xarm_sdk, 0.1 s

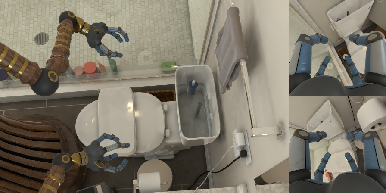R 596 -104 365, 77 24 -58, -56 -18 -81, 93, tips 0 -60 178, 52 0 177, 0 52 177, -52 0 177. L 617 412 399, 78 -25 -58, 0 -92 39, 97, tips 0 62 178, 54 0 178, 0 -54 178, -54 0 178. Camera 759 -475 1985, -2 36 -93, 100 -6 -5
right.set_servo_cartesian([596.4, -103.6, 364.9, -125.8, -0.1, -72.5])
right.set_gripper_position(404)
right.move_thumb(0.0, -60.5, 178.1)
right.move_index(52.0, 0.0, 177.2)
right.move_middle(0.0, 52.0, 177.2)
right.move_ring(-51.8, 0.0, 177.2)
left.set_servo_cartesian([617.4, 411.9, 398.5, 146.0, -45.9, 25.6])
left.set_gripper_position(420)
left.move_thumb(0.0, 61.8, 178.2)
left.move_index(54.4, 0.0, 177.8)
left.move_middle(0.0, -54.4, 177.8)
left.move_ring(-53.8, 0.0, 177.8)

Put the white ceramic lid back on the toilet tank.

right.set_servo_cartesian([599.2, -106.9, 357.2, -117.8, -15.3, -67.1])
right.set_gripper_position(424)
right.move_thumb(0.0, -59.5, 179.1)
right.move_index(60.0, 0.0, 179.2)
right.move_middle(0.0, 60.0, 179.2)
right.move_ring(-59.8, 0.0, 179.3)
left.set_servo_cartesian([612.8, 412.5, 380.9, 135.3, -50.5, 37.1])
left.set_gripper_position(422)
left.move_thumb(0.0, 59.8, 179.2)
left.move_index(59.4, 0.0, 178.8)
left.move_middle(0.0, -59.4, 178.8)
left.move_ring(-59.7, 0.0, 178.8)
